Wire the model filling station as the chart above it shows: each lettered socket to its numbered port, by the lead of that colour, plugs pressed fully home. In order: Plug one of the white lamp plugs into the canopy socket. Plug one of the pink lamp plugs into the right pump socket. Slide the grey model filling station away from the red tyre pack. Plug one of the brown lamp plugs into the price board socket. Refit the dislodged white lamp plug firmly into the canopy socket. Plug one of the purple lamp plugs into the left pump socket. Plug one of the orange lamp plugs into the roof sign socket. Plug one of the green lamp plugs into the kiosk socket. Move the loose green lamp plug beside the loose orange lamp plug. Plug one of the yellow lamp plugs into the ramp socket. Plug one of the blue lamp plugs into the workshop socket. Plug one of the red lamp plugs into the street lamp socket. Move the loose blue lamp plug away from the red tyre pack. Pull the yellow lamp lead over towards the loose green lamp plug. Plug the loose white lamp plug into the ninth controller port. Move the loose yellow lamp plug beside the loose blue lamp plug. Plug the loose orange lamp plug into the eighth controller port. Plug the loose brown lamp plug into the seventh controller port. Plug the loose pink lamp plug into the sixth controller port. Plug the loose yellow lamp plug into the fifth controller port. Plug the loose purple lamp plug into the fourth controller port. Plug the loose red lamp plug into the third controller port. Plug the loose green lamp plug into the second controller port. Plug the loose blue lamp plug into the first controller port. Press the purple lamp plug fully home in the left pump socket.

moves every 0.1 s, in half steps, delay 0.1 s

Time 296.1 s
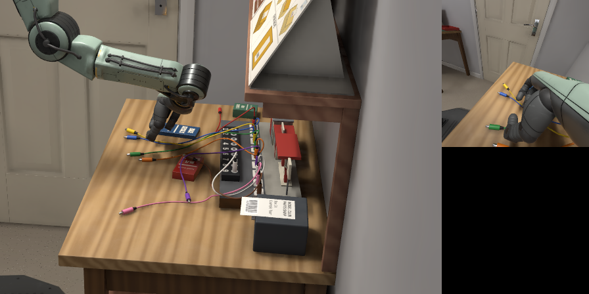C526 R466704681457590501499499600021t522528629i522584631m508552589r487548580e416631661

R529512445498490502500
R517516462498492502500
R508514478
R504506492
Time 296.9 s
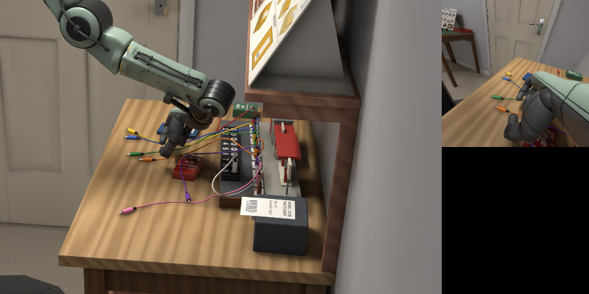C526 R472708669454589497492499600021t522528629i522584631m508552590r487548580e428623657

hold
hold
hold
hold
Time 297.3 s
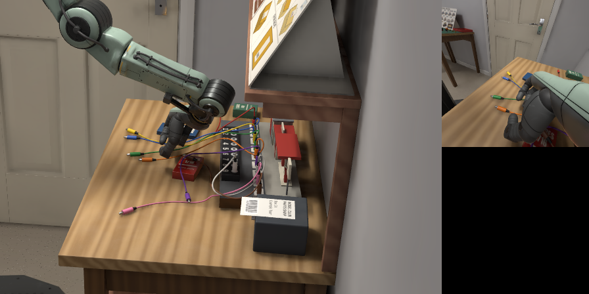C526 R472708669455589497492499600021t522528629i522584631m508552590r487548580e428624657

hold
hold
hold
hold
hold
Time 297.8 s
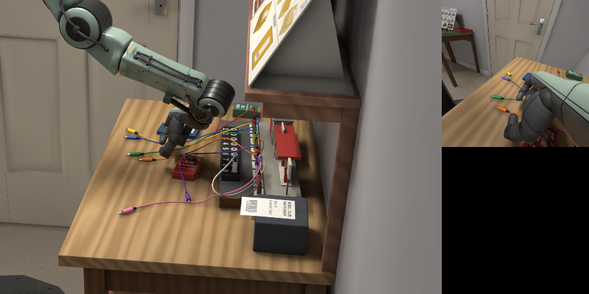C526 R472708669455589497492499600021t522528629i522584631m508552590r487548580e428624657

hold
R490512502t500502500i500497500
R478524502t500505500i501495500
R472526505498498500500i501495500
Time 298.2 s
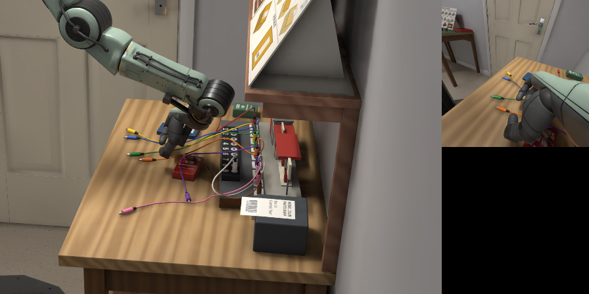C526 R471709670455589497492499600021t522528629i522584631m508552590r487548580e428624657

R474526504i501495500
R482528502t500502500i500495500
R492528500i500495500
R500516500t500502500i500495500
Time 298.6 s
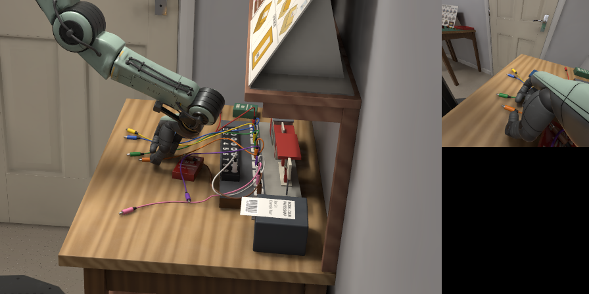C526 R465715670454589496491500600012t522533629i524577631m508552590r487548580e425626658

R500504500t500503500i501495500
Rt500504500i501495500
Rt500504500i501495500
R500500500t500504500i500495500
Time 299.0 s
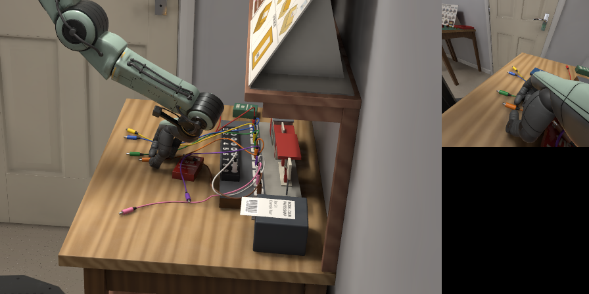C526 R465717670455589496491500600005t522537629i524570631m508552590r487548580e426625657

Ri500495500
Rt500504500i501495500
Rt500504499i501495499
Rt500501499i500499499
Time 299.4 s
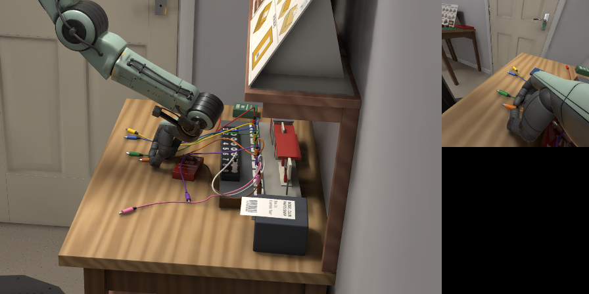C526 R465717670455589496491500600000t522540629i525565631m508552590r487548580e426625657

Rt500504498i500496498m500500498r500500499
Rt501505498i501495498m500499496r500500496
Ri501495498
Rm500500496r500500496
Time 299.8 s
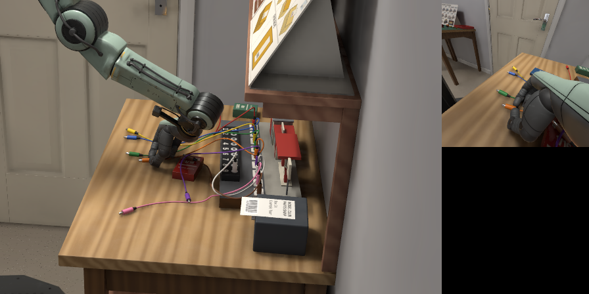C526 R465717670455589496491500600000t522541629i525564631m508552588r487548578e426625657

Rt500504499i500496498m500500496r500500497
Rr500501497
Rm500501497
Rm500501499
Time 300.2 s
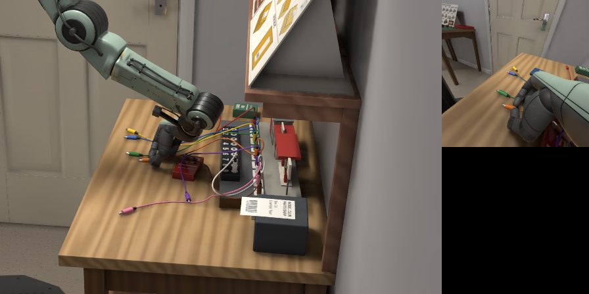C526 R465717670455589496491500600000t522541629i525564632m508552583r487549574e426625657

hold
hold
hold
hold
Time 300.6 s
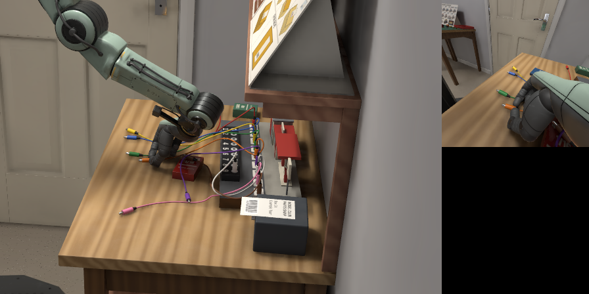C526 R465717670455589496491500600000t522541629i525564632m508553582r487549573e426625657

hold
hold
hold
hold
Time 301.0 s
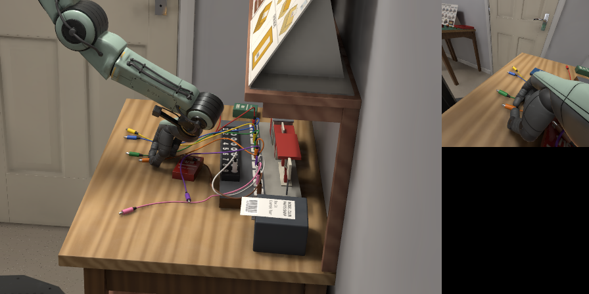C526 R465717670455589496491500600000t522541629i525564632m508553582r487549573e426625657

hold
hold
hold
hold
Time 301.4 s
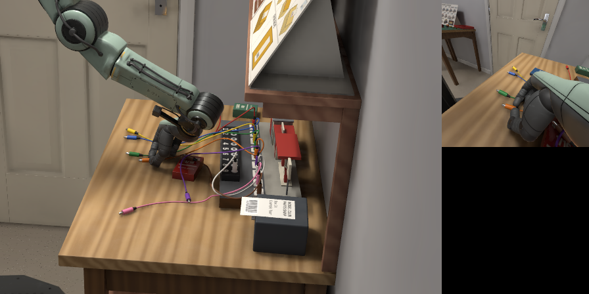C526 R465717670455589496491500600000t522541629i525564632m508553582r487549573e426625657

hold
R500496500t500504498
R500492500500502500500i501495497m500500499r500501499
R498480498500506498500t501505498m500500498
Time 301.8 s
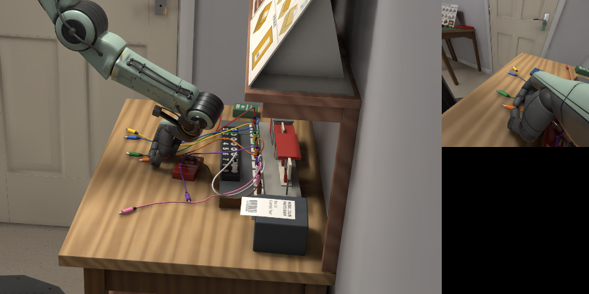C526 R465717670455589496491500600000t522541629i525564632m508553582r487549573e426625657

R494470494500512498500r500501498
R492466488500522496500m500500498
R488466484500530494500t500506498i501494497m500501498r500500498
R486466482500534494500t501507497i502493496m500501497r500501498
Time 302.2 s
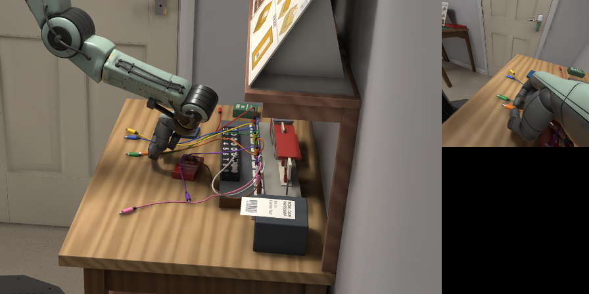C526 R465710669457590502505500600000t522541629i525564632m508553579r487551571e412633657

R486464478498536492500r500501498
R486462474498540490500t501508496i502492495m500500498
R486462474498540488500t501509496i501491495r500500499
R487458468494538484500
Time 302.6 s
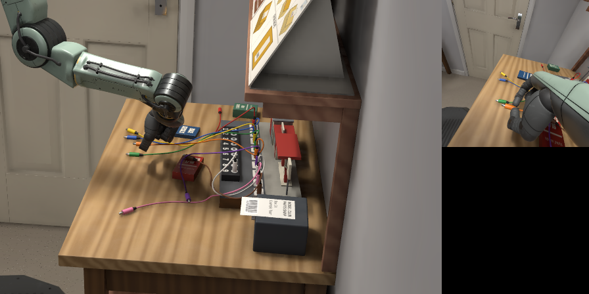C526 R462703665465593511529500596000t522542629i526564632m508554577r487552569e399637658

R491450458488534480500
R493446454486532476500
R505440444479530470500
R521434430471530463500
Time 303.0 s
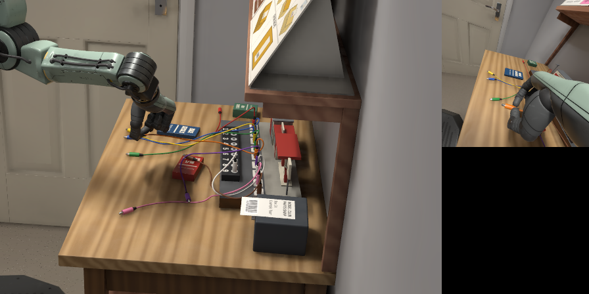C526 R461692656483598511554500584000t522542629i526564632m508554576r487551568e383641662

R541438423465534463500
R561450427463542465500
R581466443461544469500
R595482462459544473500
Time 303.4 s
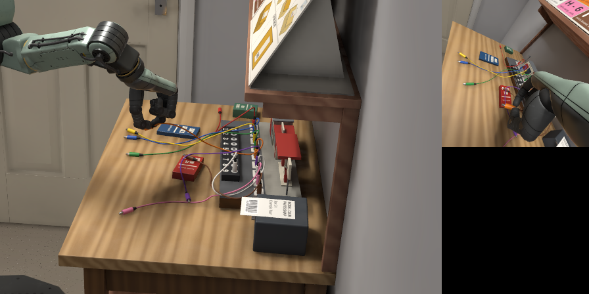C526 R473678638512598484578501563000t522542629i526564632m508554576r487551568e374642667

R598492486462538475500
R590500508464526479500
R584506522466520481500
R583510532468514483500
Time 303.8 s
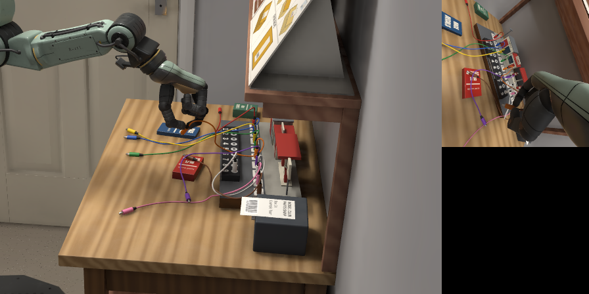C526 R492677634518589457590502543000t522542629i526564632m508554576r487551568e375642667

R579512539470510485500
R577516541470508487500
R573530537472506489500
R565548529476506488500
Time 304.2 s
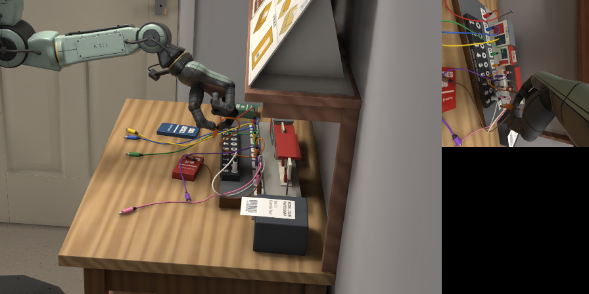C526 R509679641521574436594501533000t522542629i526564632m508554576r487551568e384641668

R544554515484502492500
R524548502492498496500
R510532496
R502514498
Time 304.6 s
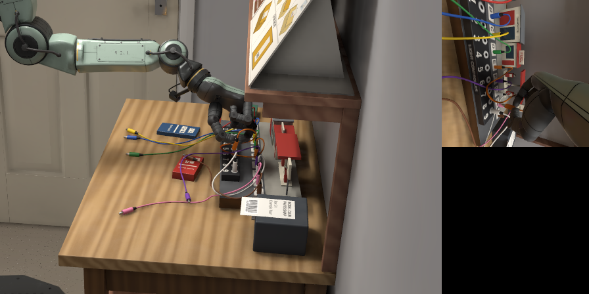C526 R519689644523564427595501530000t522542629i526564632m508554576r487551568e393640669

R500504500t501508496r499500499
Rt500506497i500494496
R500502500t500505498i500495497r499500500
Rm500500501r500500502
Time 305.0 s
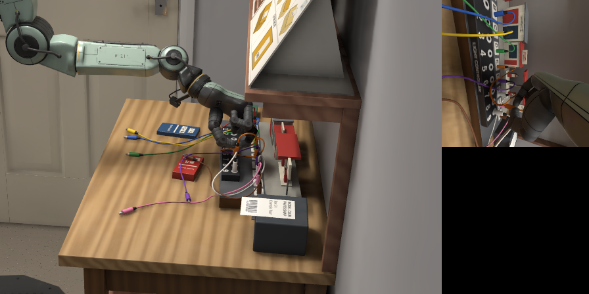C526 R519691644524564427595500531000t522542629i525564632m508554576r486551567e393639669

Rm500500502
Rr501499502
hold
hold
hold
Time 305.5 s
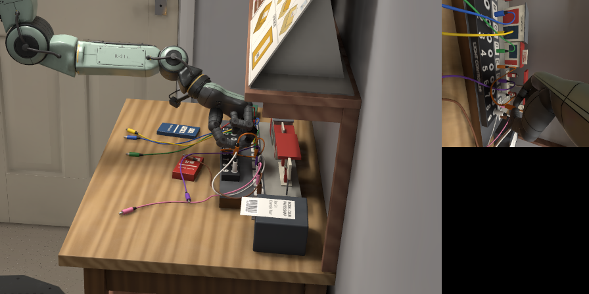C526 R519691644524564427595500531000t522542629i525564632m508554578r486551570e393639669

hold
hold
hold
hold
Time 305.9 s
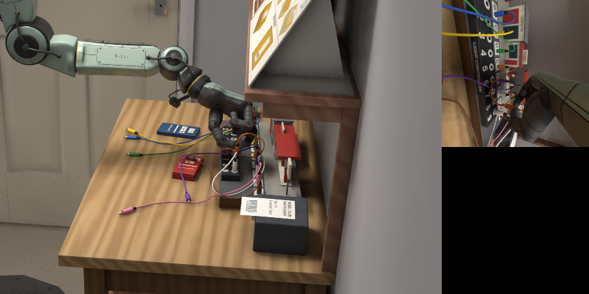C526 R519691643524564427595500531000t522542629i525564632m508554578r487550570e393639669

hold
hold
hold
hold
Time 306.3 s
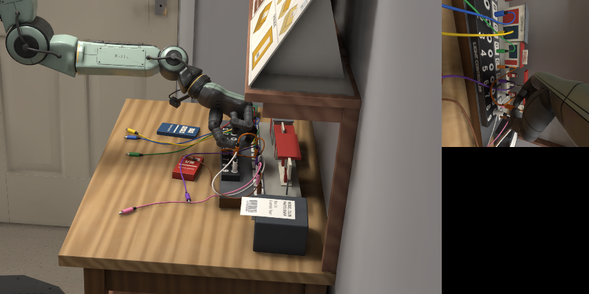C526 R519691644524564427595500531000t522542629i525564632m508554578r487550570e393639669

hold
hold
hold
hold
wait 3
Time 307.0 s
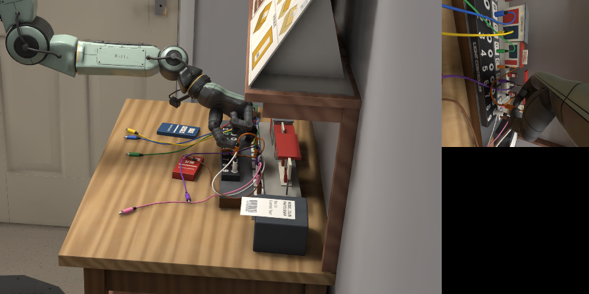C526 R519691644524564427595500531000t522542629i525564632m508554578r487550570e393639669

hold
hold
hold
hold
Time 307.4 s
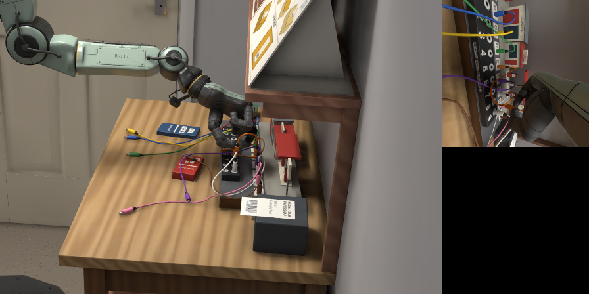C526 R519691644524564427595500531000t522542629i525564632m508554578r487550570e393639669

hold
hold
hold
hold
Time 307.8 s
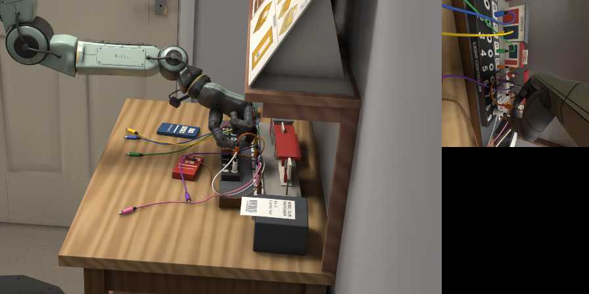C526 R519691644524564427595500531000t522542629i525564632m508554578r487550570e393639669

hold
hold
hold
hold
hold
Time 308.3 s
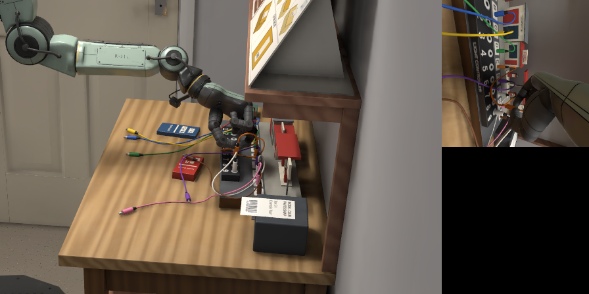C526 R519691644524564427595500531000t522542629i525564632m508554578r487550570e393639669

hold
hold
hold
hold
hold
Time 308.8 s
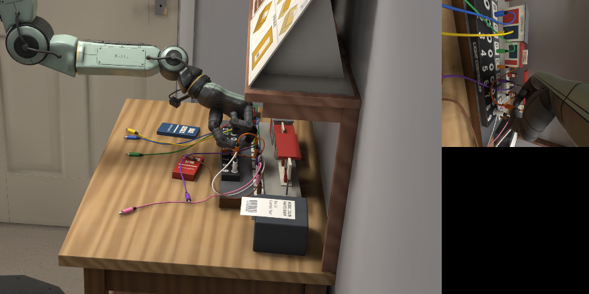C526 R519691644524564427595500531000t522542629i525564632m508554578r487550570e393639669

hold
hold
hold
hold
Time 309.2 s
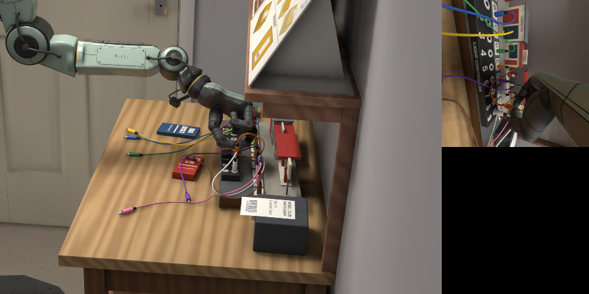C526 R519691644524564427595500531000t522542629i525564632m508554578r487550570e393639669

hold
hold
hold
hold
hold
